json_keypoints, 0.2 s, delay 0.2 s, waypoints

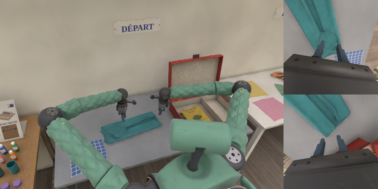R 716 -239 141, 17 2 -99, 86 -49 14, 38. L 738 54 163, -10 0 -99, -87 49 9, 39. Base. Camera -238 364 1192, 71 -33 -62, -41 -91 1
{"right": {"points": [695.9, -240.8, 259.5, 691.2, -224.3, 137.2, 741.4, -252.8, 145.3]}, "left": {"points": [750.3, 54.4, 282.3, 712.5, 68.7, 165.6, 763.5, 39.6, 160.4]}, "base": [0.0, 0.0, 0.000]}

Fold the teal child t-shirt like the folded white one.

{"right": {"points": [669.8, -257.1, 257.3, 679.3, -230.6, 137.0, 720.4, -271.1, 145.5]}, "left": {"points": [808.0, -12.0, 280.8, 764.9, 9.7, 167.1, 806.1, -31.6, 158.9]}, "base": [0.0, 0.6, 0.000]}
